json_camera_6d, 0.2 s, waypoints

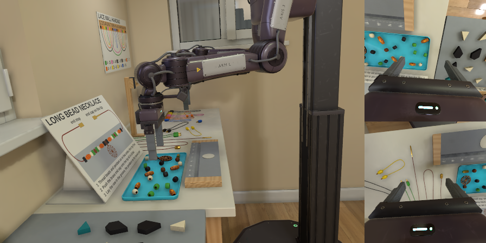R 22 -76 1282, 9 97 24, -9 25 -96, 103. L -73 76 810, 9 97 24, -9 25 -96, 102. Base. Camera 417, -8 -97 -24
{"right": {"position": [0.022, -0.076, 1.282], "rotation": [0.992, -0.063, -0.111, -0.091, 0.251, -0.964], "gripper": 0.103}, "left": {"position": [-0.073, 0.076, 0.810], "rotation": [0.992, -0.064, -0.109, -0.090, 0.252, -0.964], "gripper": 0.102}, "base": [0.000, 0.000, 0.000]}

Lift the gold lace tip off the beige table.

{"right": {"position": [0.048, -0.070, 1.303], "rotation": [0.991, -0.062, -0.119, -0.100, 0.253, -0.962], "gripper": 0.063}, "left": {"position": [-0.082, 0.064, 0.845], "rotation": [0.991, -0.062, -0.118, -0.099, 0.253, -0.962], "gripper": 0.062}, "base": [0.000, 0.000, 0.000]}
